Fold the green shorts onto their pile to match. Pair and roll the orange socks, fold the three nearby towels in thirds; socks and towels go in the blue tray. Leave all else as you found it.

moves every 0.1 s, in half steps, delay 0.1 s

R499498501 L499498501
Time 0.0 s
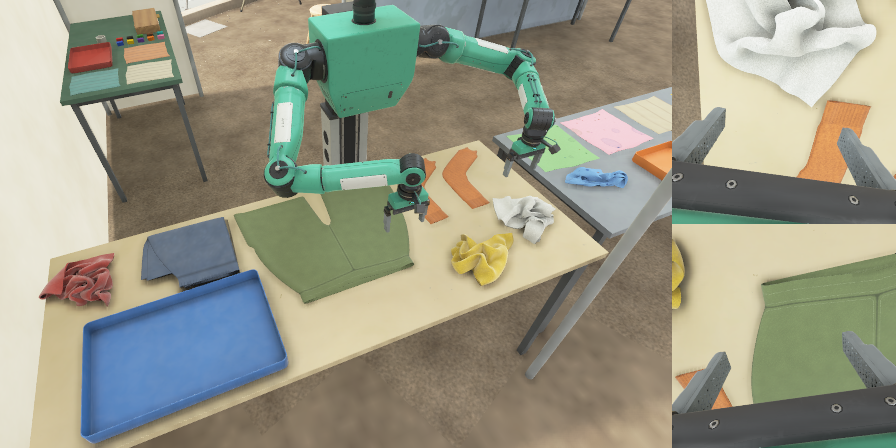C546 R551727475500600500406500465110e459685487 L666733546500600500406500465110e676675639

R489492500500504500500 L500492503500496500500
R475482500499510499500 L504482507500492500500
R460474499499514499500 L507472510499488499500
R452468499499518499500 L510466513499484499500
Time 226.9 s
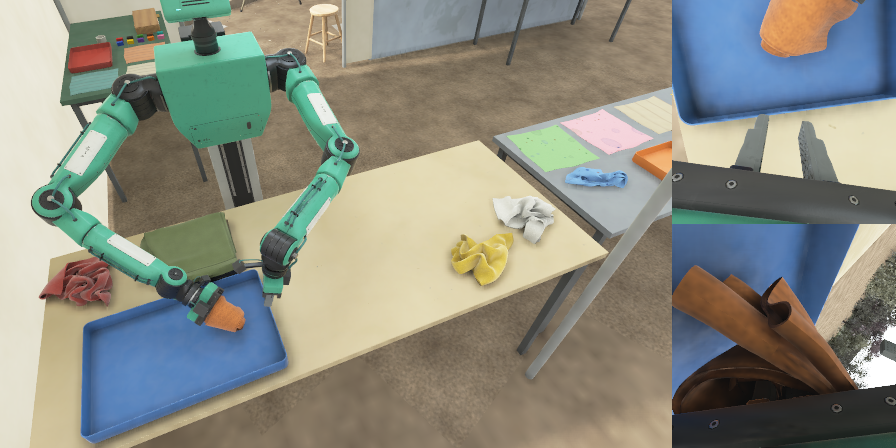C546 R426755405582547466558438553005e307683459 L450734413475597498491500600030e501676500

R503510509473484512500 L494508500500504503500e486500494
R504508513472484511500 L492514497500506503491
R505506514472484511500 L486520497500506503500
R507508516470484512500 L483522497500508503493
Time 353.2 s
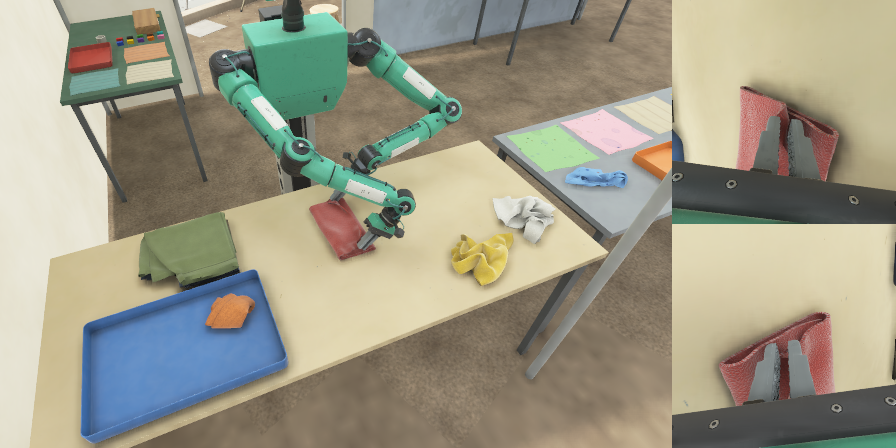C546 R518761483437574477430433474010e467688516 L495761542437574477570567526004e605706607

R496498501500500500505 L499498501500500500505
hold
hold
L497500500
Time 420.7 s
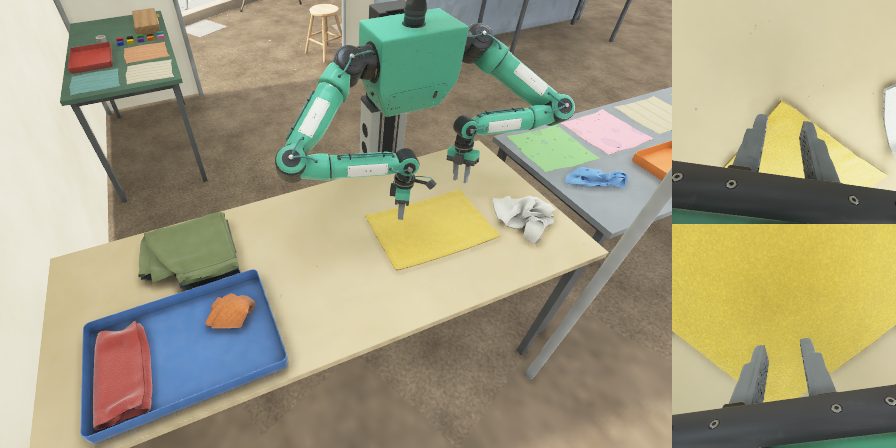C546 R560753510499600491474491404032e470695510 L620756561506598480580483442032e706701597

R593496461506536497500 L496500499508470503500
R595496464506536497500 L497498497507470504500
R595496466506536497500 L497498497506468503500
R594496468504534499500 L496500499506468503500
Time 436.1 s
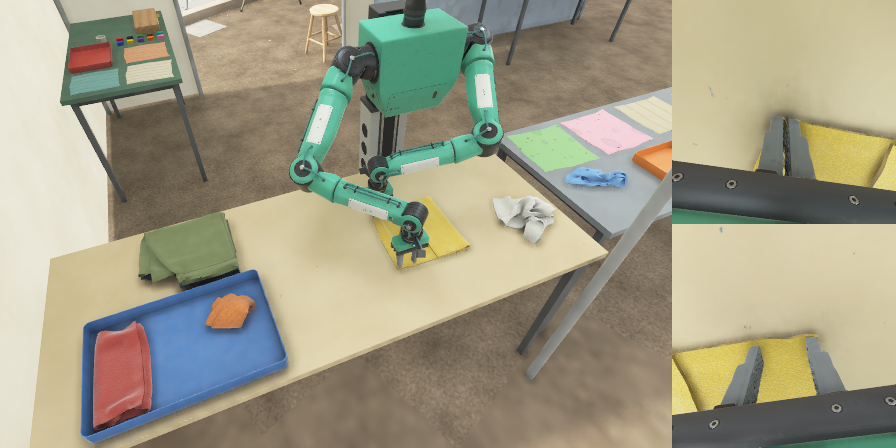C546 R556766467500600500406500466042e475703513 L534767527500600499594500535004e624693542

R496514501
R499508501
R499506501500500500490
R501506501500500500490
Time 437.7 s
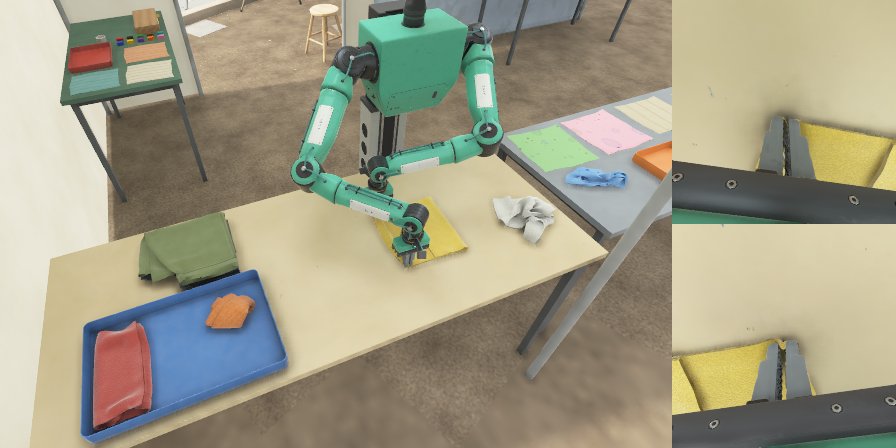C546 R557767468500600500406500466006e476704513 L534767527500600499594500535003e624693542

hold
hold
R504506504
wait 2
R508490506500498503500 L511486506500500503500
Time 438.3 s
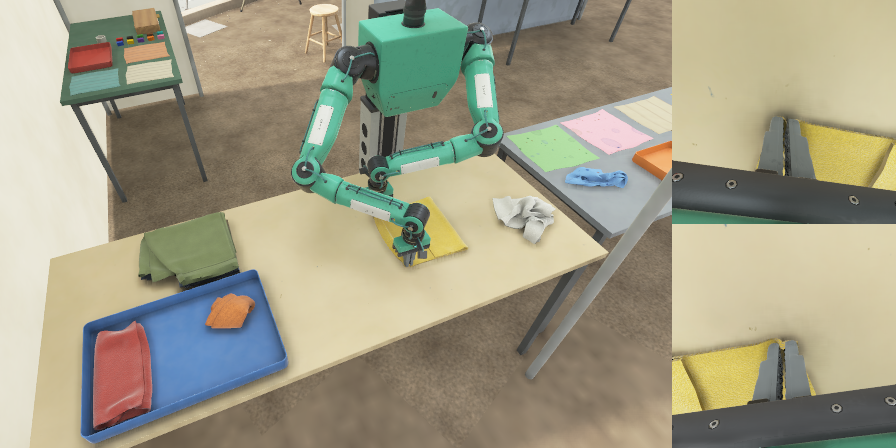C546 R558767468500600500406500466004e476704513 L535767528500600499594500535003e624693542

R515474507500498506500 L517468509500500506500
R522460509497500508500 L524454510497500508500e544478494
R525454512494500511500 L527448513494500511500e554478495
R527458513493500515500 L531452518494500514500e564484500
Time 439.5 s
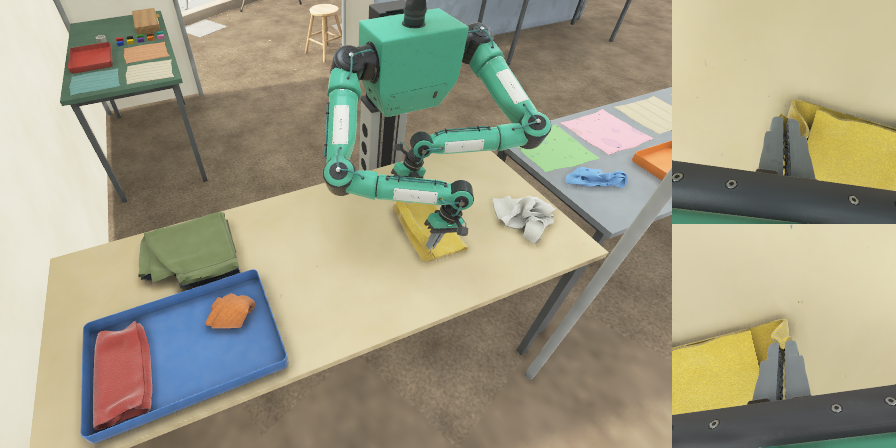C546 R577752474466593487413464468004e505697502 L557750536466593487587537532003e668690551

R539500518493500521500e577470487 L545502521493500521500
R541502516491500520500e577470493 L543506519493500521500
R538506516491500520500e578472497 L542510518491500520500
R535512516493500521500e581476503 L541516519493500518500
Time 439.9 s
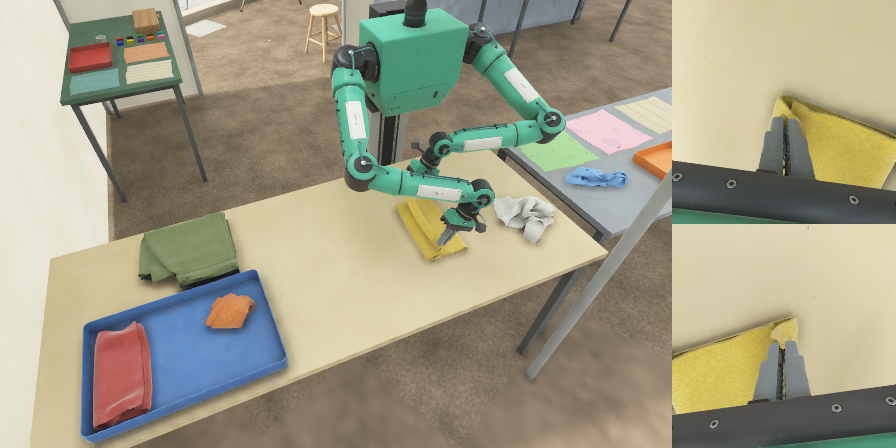C546 R586753478452586482419449470004e521691500 L567751539452586482580552529003e684694563

R535518513493500518500e580480509 L539520518493500518500
R535522513494500517500e578482514 L541528516493500518500
R534524515493500515500e579488518 L539534518494500517500
R531524515494500514500e572490523 L535534516496500513500
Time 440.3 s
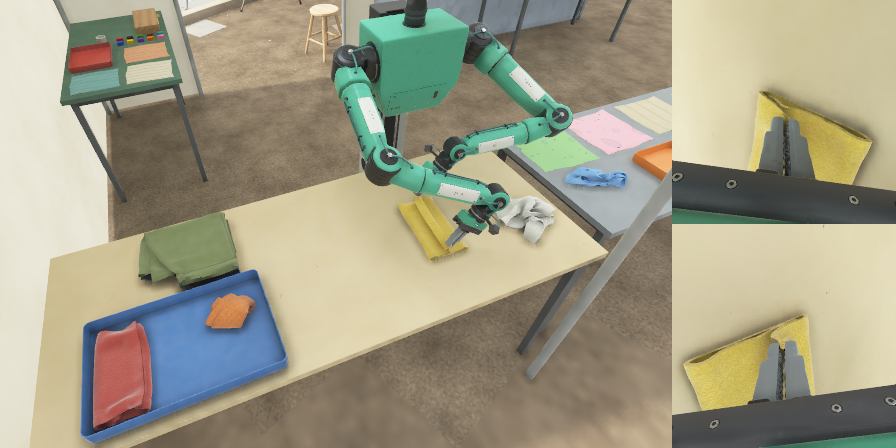C546 R595759481440577478428436474004e538687502 L577758543440577478572564526003e696698578

R525520512496498510500e559490521 L528528512496500510500
R513510504e534492512 L515518507
R501504501499500501500
hold
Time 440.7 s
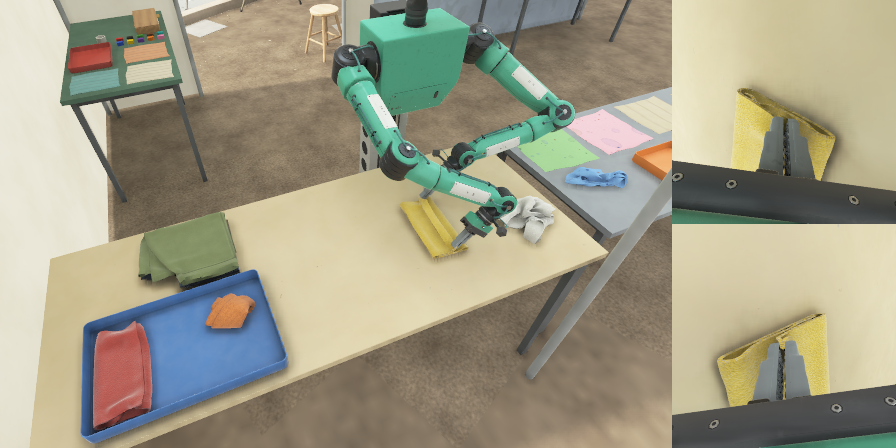C546 R598761481437574477430433474004e546685505 L580761544437574477570567525003e700699584

hold
L499498501
hold
R496498501
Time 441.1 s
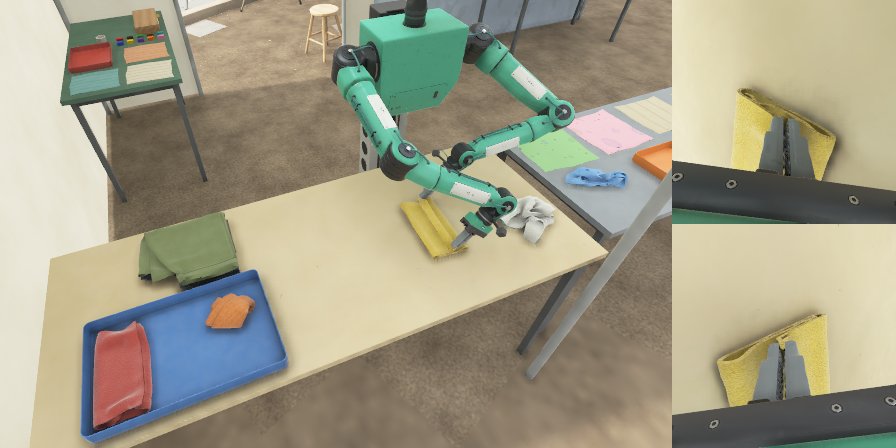C546 R598761481437574477430433474004e546685505 L580761544437574477570567525003e700698584

L496498501
R496498501 L494498500
hold
hold
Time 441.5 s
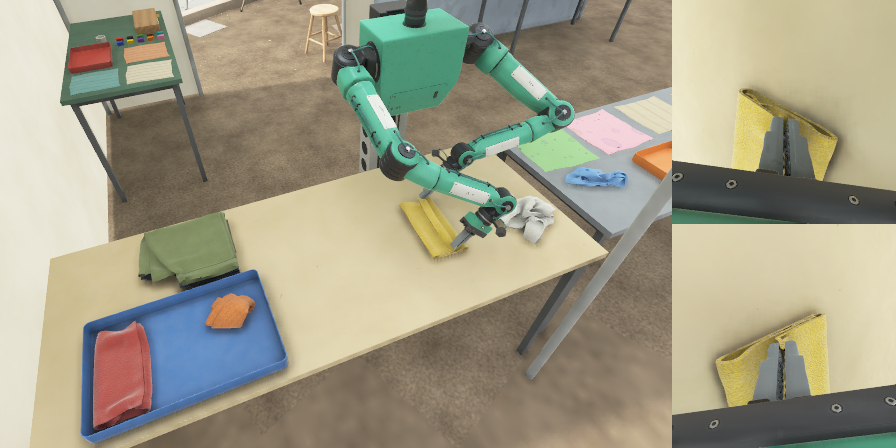C546 R597761481437574477430433474004e546685504 L580761544437574477570567525003e700699584

hold
R497498500500500500510 L499500501500500500506
R499498501500500500505 L500500503
L500498503
hold
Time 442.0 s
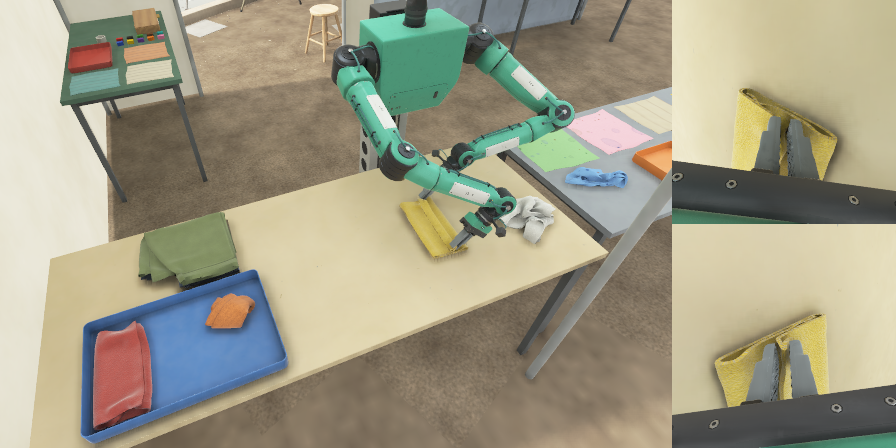C546 R597761481437574477430433474008e546685504 L580761544437574477570567525008e700698584

R499498501500500500510 L499498501500500500510
R500496503 L501498501
R507496504500500497500 L507498504
R515496507503500494500 L513498507500500497500
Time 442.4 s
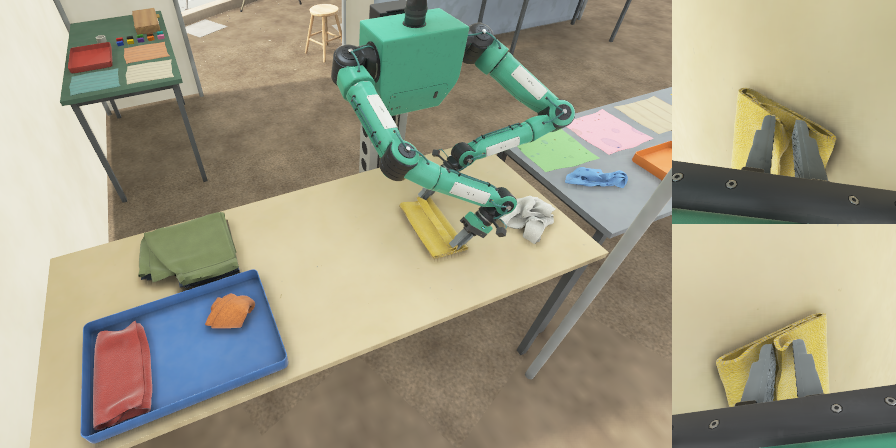C546 R598761482438575477430434474018e546685505 L581761544437574477570567525018e701698584

R525496512504500490500 L522498512503500494500
R535496516505500485500 L534496515503500492500
R539498518506500480500 L538496516504500490500
R536496518507500479500 L536496518504500487500
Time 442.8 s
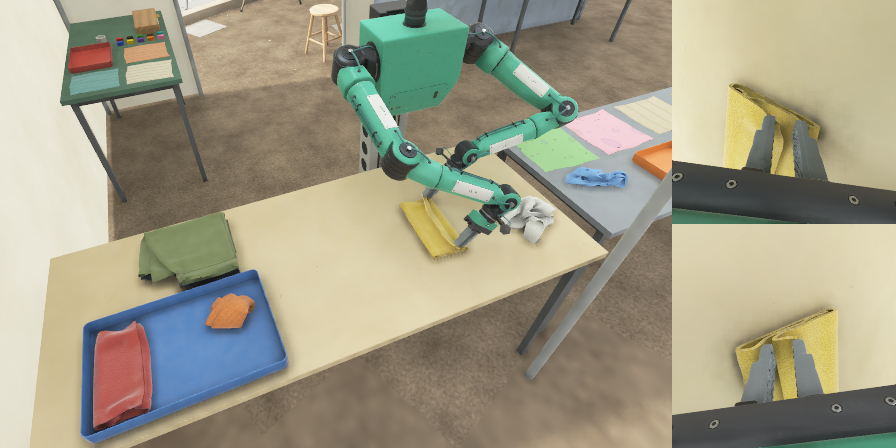C546 R605761484444580479425441472018e547686505 L587761546441577478573563527018e705693587

R531494515509500478500 L529496513506500486500
R520494509509500480500 L517494509506500486500
R507490504510496482506 L508492503507496485506
R501486504510490482500 L501488501510490485500
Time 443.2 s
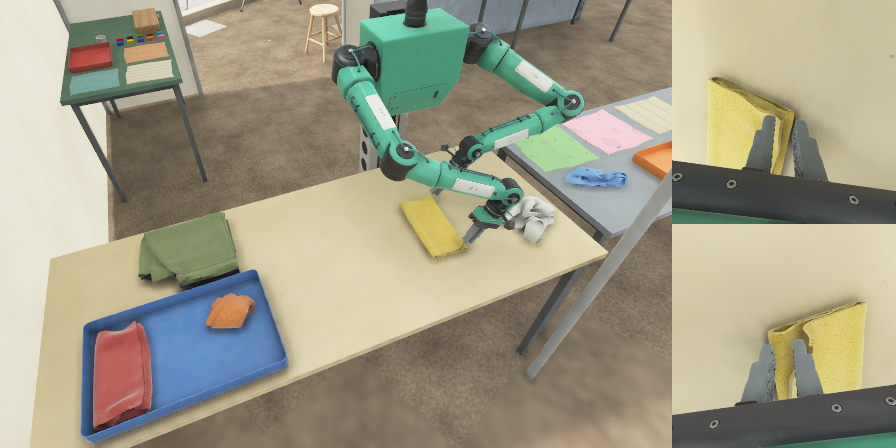C546 R611760486459590485416456468022e544686504 L593760548450585481579553530024e706690585

R499482504512484483511e465484481 L500482500513486485509
R498480507513478485500e469484482 L500478500517480483500
R497478506513476488509 L499478499519476482509
R496476507514472489500 L499478499519474485500
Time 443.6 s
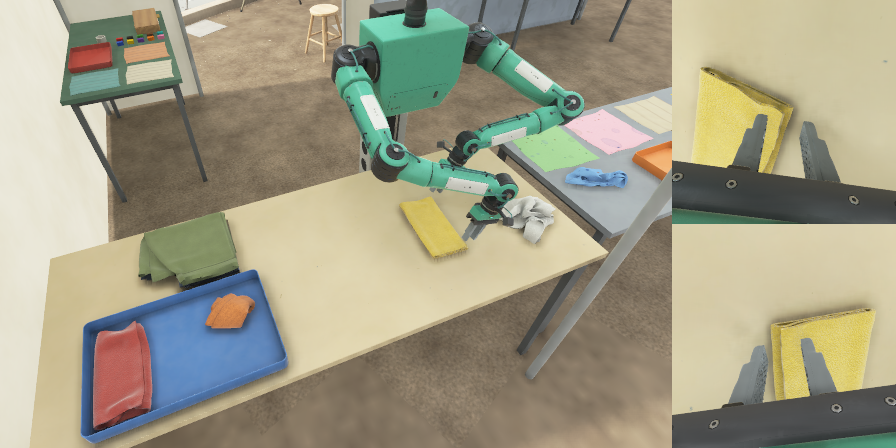C546 R611756487471595488418469452042e536683500 L593756548463592485579539547042e701688578

R494480506516470490506 L499482499517472486506
R494484506514472492500 L497484497516472488500
R494488506511472492500 L496488496514472489500
R494494503509472495500 L496494496511474492500
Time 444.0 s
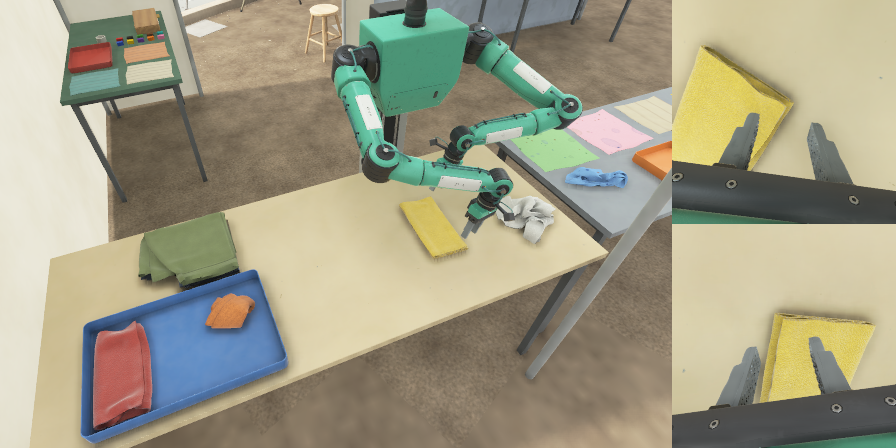C546 R610752488479597492427479434048e529682498 L593752547473596490571527565048e697688572

R493498501506472494500 L494498494509474492500
R491500503506472494500 L492500494507472493500
R487502501506470494500 L489502494506470494500
R483502500506468494500 L486504491504468493500
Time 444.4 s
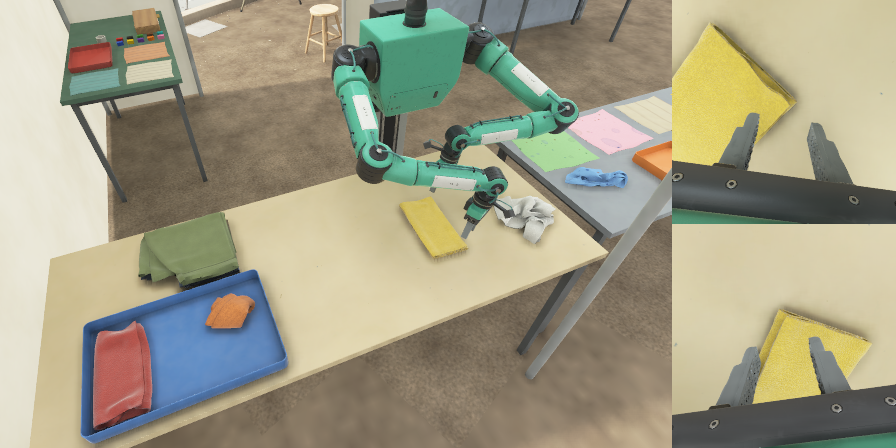C546 R608752488486599493445486418048e524681497 L591752546481598491555518582048e692691568

R483502500504466496500 L485504490506466492500
R482504498504466496500e472492494 L482504490507464493500
R479504498506464494500 L482504490507464493500
R477504497506464494500 L482504490506464494500
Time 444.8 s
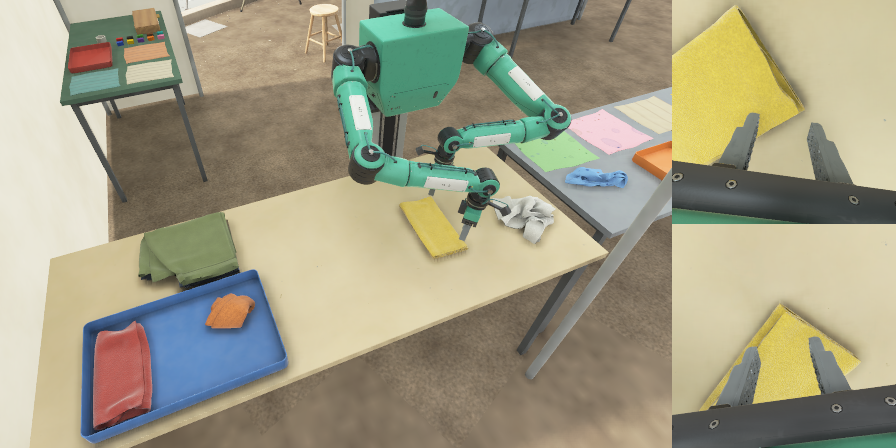C546 R605753488490599494465491407048e518680496 L589754543488599492535512593048e685695565

R479504498504464496500 L479504490506464494500
R479504498504466496500 L479506490506466494500
R479504498504466496500 L480506488506466494500
R479504495504468496500 L479504490506468494500
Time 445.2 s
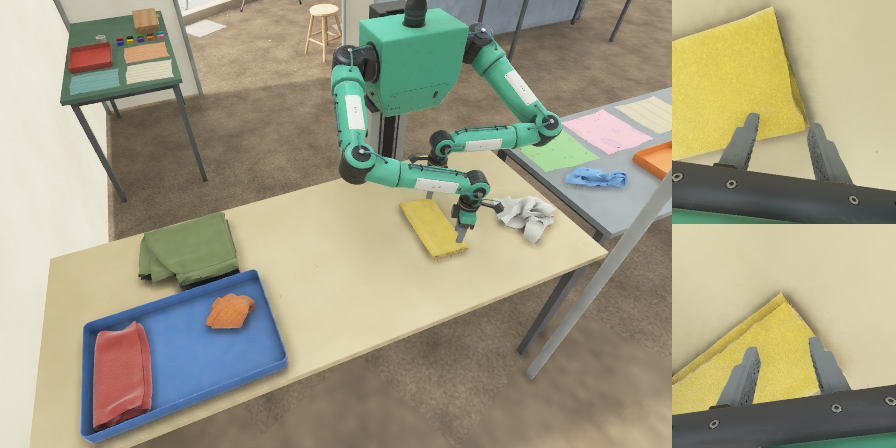C546 R600755487495600495491495401048e511680495 L584755541494600494510507599048e677700562

R480504497504468496500 L479504490504470496500
R482504498503470497500 L482504490504470496500
R483504500504474499500 L483504491503472497500
R483504500504476499500 L486504494504476499500
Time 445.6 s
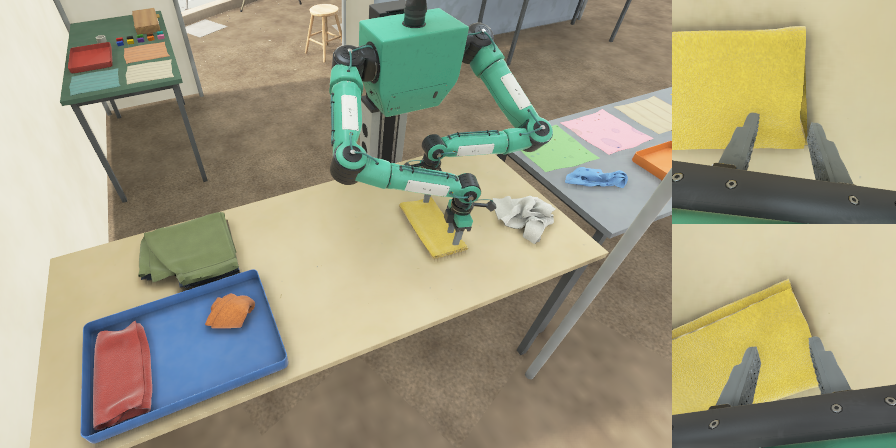C546 R596756486499600498517498401048e506680495 L580756538499600497484503599048e671703560

R486504500503480497500e487494498 L487502496504480499500
R487502498501484499500 L487502496503482497500
R492500500501488499500 L492500497501488499500
R496500501501492499500 L494500500500492500500
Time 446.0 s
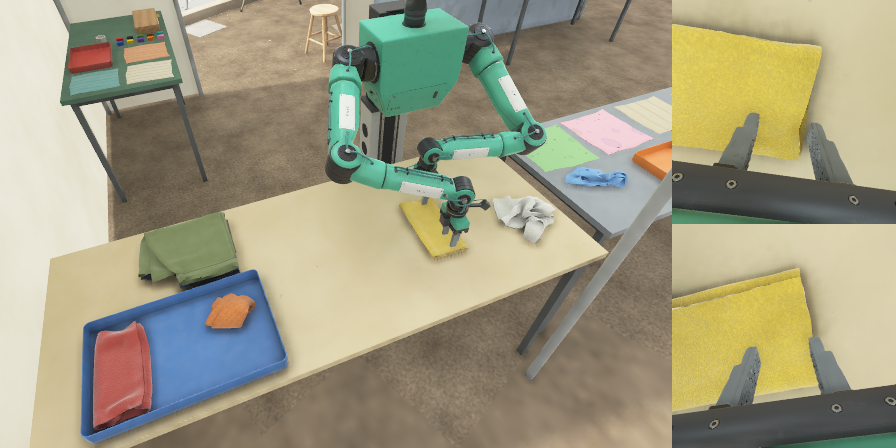C546 R593757485500600500528500404048e503679495 L577757537500600500472500596048e667705559

R497498503500496500500 L497500500500496500500
L500500500500498500500
hold
hold
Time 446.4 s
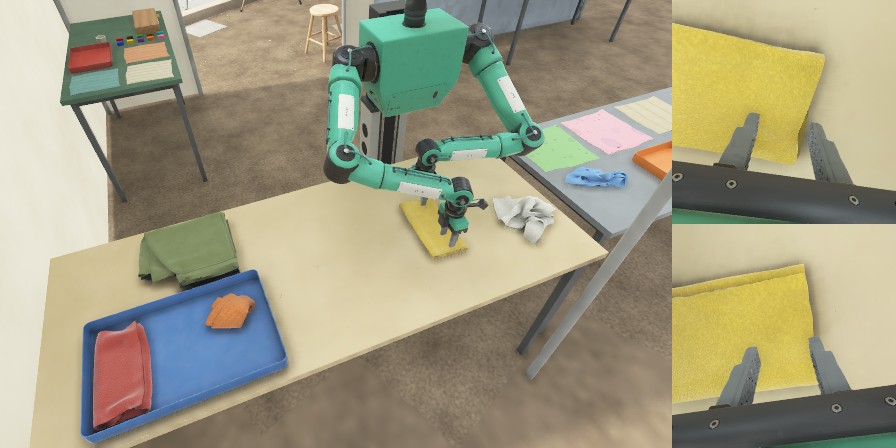C546 R593757486501600500531500405048e502679495 L577757536500600500469500595048e666706559

L500498503
hold
R501498501
hold
R503498503
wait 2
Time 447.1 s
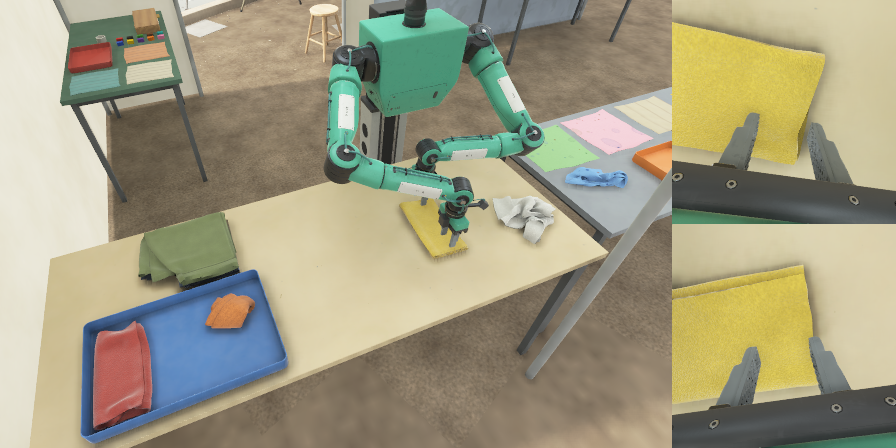C546 R593757486501600500531500405048e503679495 L577757537500600500469500595048e666706559

hold
R499512501 L503512497
R499526501 L504526493
R501532501 L504532493
R501530501 L501532496
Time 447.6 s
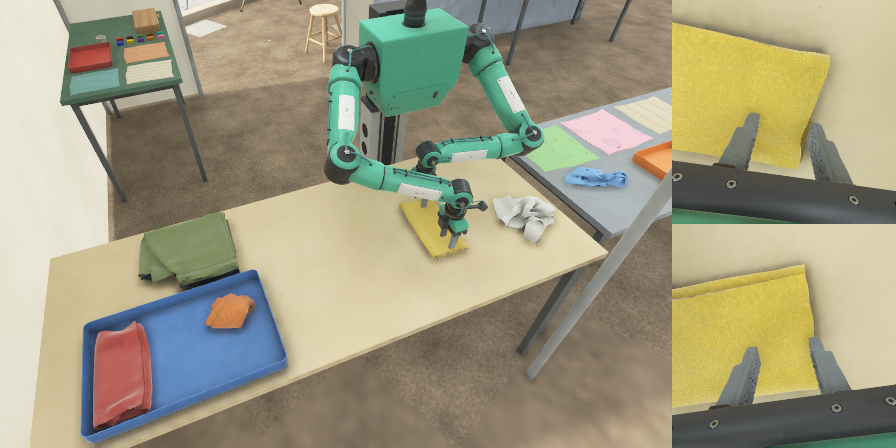C546 R593761486501600500531500405048e504682496 L577761535500600500469500595048e666707560

R500524503 L500526500
R500518503500498500500 L499518501
R500512503 L501512501
R500510503 L501510501
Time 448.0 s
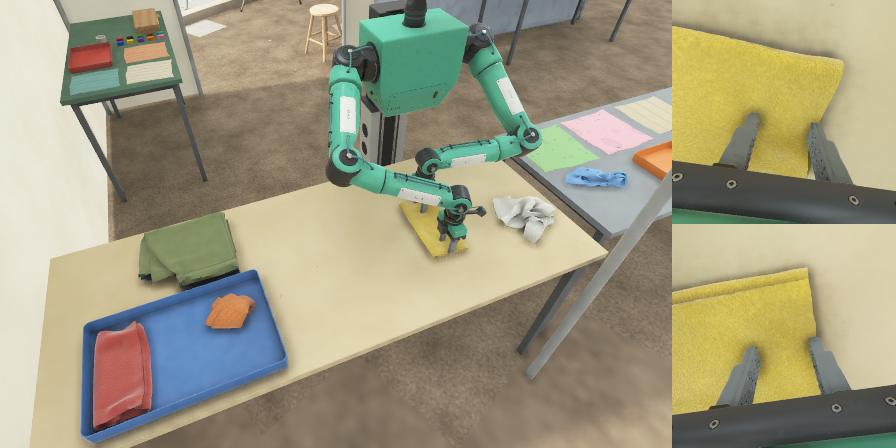C546 R593765485501600500532500405048e504684497 L577766535500600500469500595048e666708561

L501510501
R499508504500500500491 L501510501500500500492
L500508500
R497508506501500501490 L500508500503500500493
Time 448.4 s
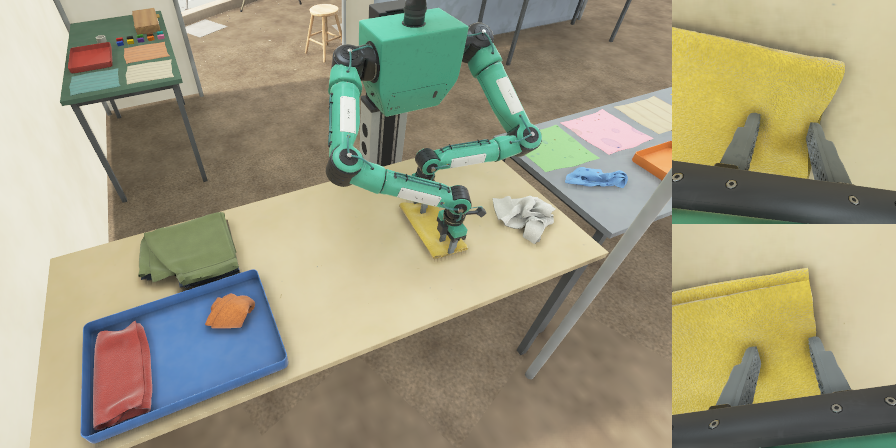C546 R593766486501600500532500405040e504684497 L577766534500600499469501595041e666708561

R497508503500500500494 L501508499
R497508503500500500490 L503508500500500500490
R496508504 L503508497500500500490
R496508504499502501490 L501508501503500500490
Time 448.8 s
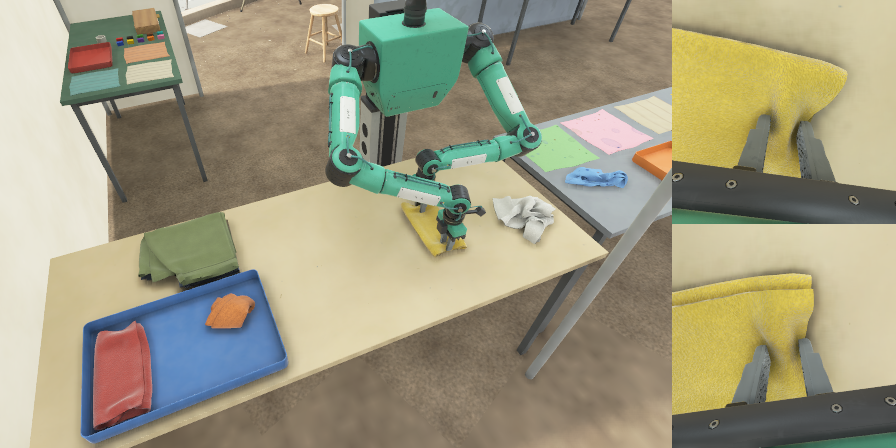C546 R593766487501600501532500405029e504684497 L578766533500600499469501595026e666708561

R497508506 L503508500
R497508503499500499490 L501510504501500501491
R496508504 L501510501501500501491
R496508504499500501492 L501510501503500500493
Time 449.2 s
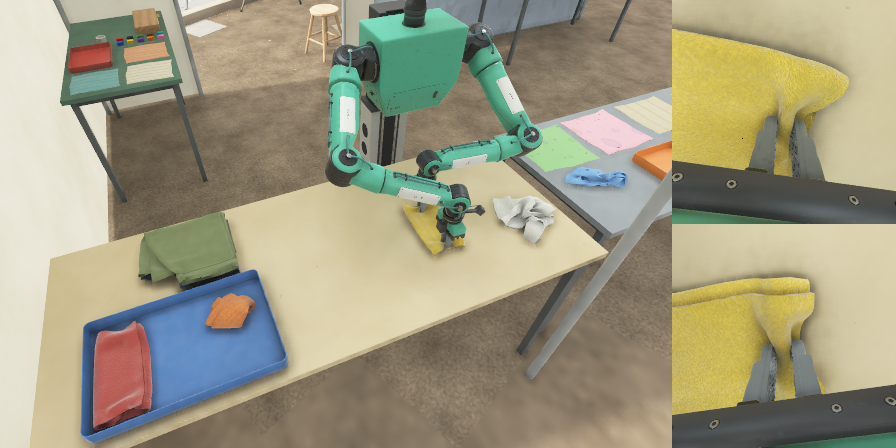C546 R593766488501600501532500405016e503684497 L578766532500600499469501595014e666708561

R496508504499500501492 L501510501503500500493
R497508503500500500494 L501510501501500499494
R496508504500500500494 L503510500501500499494
R496508504500502500494 L503510500500500500494
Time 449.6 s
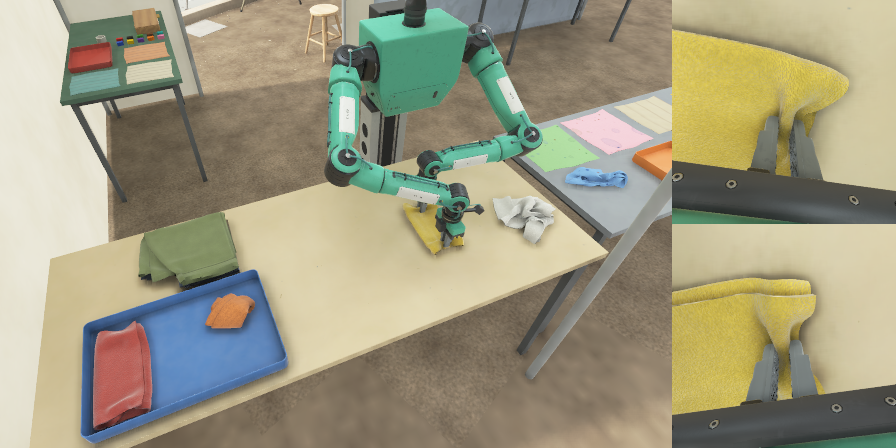C546 R592766489500600501532501405012e503684497 L578766532500600499469501595012e666708560

L503510500
hold
L503510500
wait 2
R497502503 L503502500
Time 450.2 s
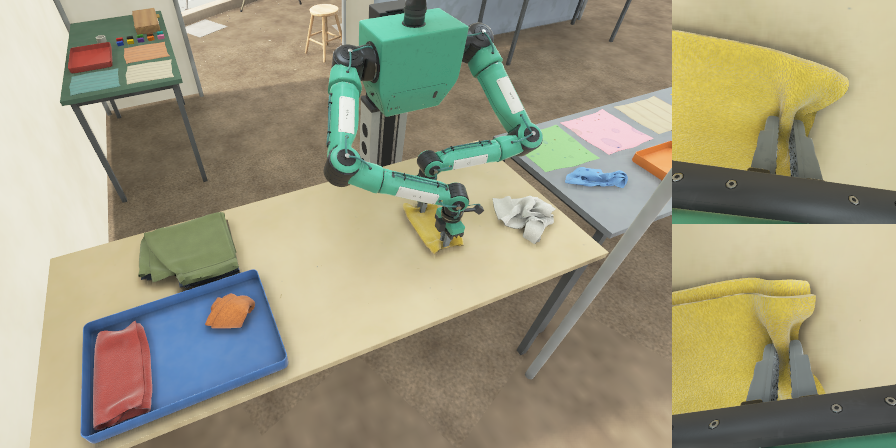C546 R592766489501600501531500405012e503684497 L578766531500600499469500595012e666708561

R497494503 L503494500499500499500
R499480501 L503480500497500497500
R499466501 L501466501494500497500
R501456501e499474493 L500456503494500497500
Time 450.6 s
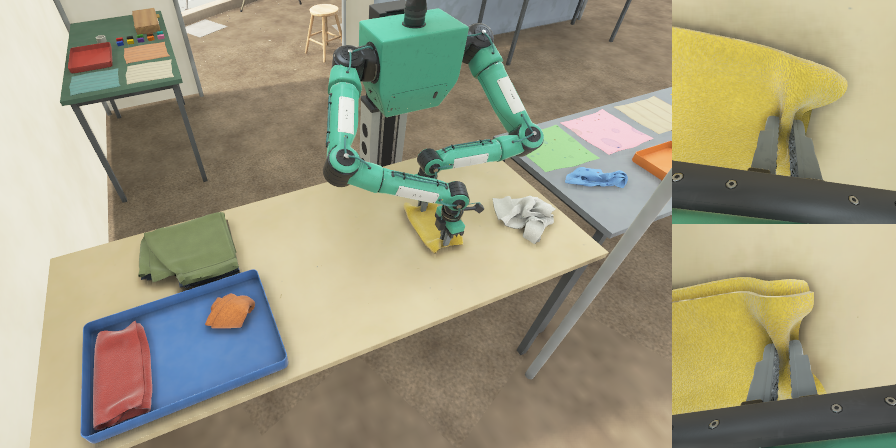C546 R592762489500600501531501405012e502682496 L579762531501600497469503595012e667706559

R500450500 L500452503496500499500
R502444493497500500500 L499444496496500499500
R502438484 L499438484494498497500
R501428472497498500500 L496428473494498497500e493460470
